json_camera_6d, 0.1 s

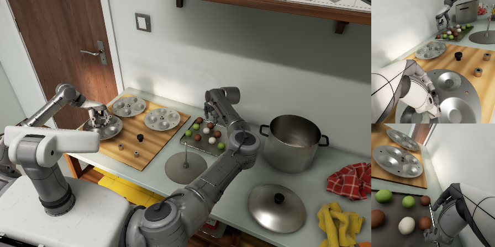R 124 -18 1410, 1 77 64, -47 -57 68, 29, tips 13 19 134, 16 83 135, 7 47 80, -11 43 72. L -402 10 1382, 17 91 38, -86 33 -38, 5, tips 17 -35 122, 18 -65 124, 7 -47 70, -11 -45 62. Base. Camera 1768, -1 -77 -64
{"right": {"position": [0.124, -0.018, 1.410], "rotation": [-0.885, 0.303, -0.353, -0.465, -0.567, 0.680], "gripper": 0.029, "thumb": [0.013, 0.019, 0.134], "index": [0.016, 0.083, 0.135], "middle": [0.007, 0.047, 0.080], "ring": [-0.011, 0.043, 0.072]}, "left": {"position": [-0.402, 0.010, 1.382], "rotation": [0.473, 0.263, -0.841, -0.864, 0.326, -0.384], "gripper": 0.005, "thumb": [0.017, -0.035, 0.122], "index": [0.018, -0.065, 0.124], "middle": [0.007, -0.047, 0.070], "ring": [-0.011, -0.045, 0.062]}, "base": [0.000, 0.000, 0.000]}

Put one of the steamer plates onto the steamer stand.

{"right": {"position": [0.125, -0.018, 1.410], "rotation": [-0.885, 0.303, -0.353, -0.465, -0.567, 0.680], "gripper": 0.029, "thumb": [0.013, 0.019, 0.134], "index": [0.017, 0.083, 0.135], "middle": [0.007, 0.047, 0.081], "ring": [-0.011, 0.044, 0.071]}, "left": {"position": [-0.354, 0.007, 1.355], "rotation": [0.472, 0.262, -0.842, -0.864, 0.326, -0.383], "gripper": 0.000, "thumb": [0.018, -0.044, 0.119], "index": [0.020, -0.056, 0.120], "middle": [0.007, -0.048, 0.068], "ring": [-0.011, -0.045, 0.060]}, "base": [0.000, 0.000, 0.000]}
